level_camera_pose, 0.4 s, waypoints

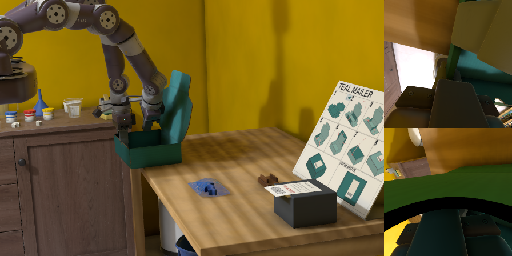R -175 462 2176, -20 77 61, 24 64 -73, 0. L -259 525 2152, 0 100 0, 32 0 -95, 13. Base. Camera 1322, -1 21 98, 100 4 0
R456615794480577561524564427000 L435631788500600500532500405013 B500500500

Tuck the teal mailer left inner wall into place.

R456619794481578560524563426000 L436631788500600500531500405007
